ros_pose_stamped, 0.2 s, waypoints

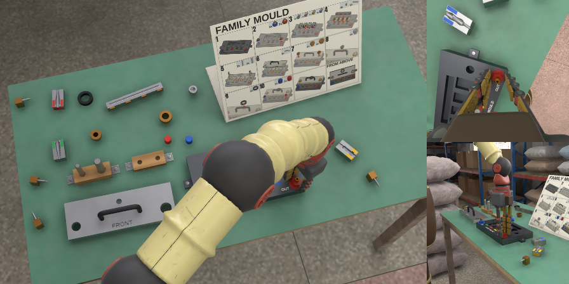R 193 -620 58, 0 0 -100, -100 -1 0, 34. Base. Camera -99 -149 1433, 33 -23 -91, -56 -83 1
pose: {position: {x: 0.1931, y: -0.6200, z: 0.0583}, orientation: {x: 0.712, y: -0.702, z: 0.000, w: 0.002}}
gripper: {position: 0.0341}
base: {forward: 0.0000, left: 0.0000, turn_left: 0.000}

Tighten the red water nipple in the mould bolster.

pose: {position: {x: 0.1934, y: -0.6201, z: 0.0577}, orientation: {x: 0.952, y: -0.307, z: -0.004, w: 0.001}}
base: {forward: 0.0004, left: -0.0006, turn_left: 0.000}
